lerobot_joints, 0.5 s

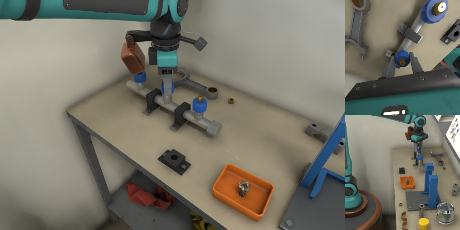R joints 2 -4 112 0 71 -124, 601 -14 103, 0 0 -100, -84 -54 0, 36. Camera 135 -295 478, 65 37 -66, 49 -87 -1
{"j1.pos": 1.5, "j2.pos": -4.2, "j3.pos": 112.3, "j4.pos": 0.0, "j5.pos": 71.4, "j6.pos": -124.4, "grip.pos": 33}

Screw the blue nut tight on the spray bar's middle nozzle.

{"j1.pos": 1.5, "j2.pos": -4.1, "j3.pos": 112.4, "j4.pos": 0.0, "j5.pos": 71.3, "j6.pos": -106.3, "grip.pos": 0}
